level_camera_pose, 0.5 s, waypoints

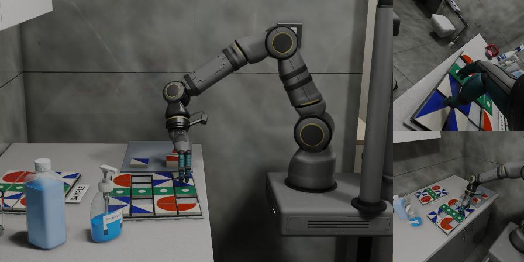R -29 539 1477, 0 100 0, 9 0 -100, 61, tips 13 3 104, 18 76 105, 3 77 106. Base. Camera 1490, 0 27 96, 100 -1 0
R493635619500600500509500400061t500500500i500500500m500500500 B500500500

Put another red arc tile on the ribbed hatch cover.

R487629650500600500503500400060m500499499
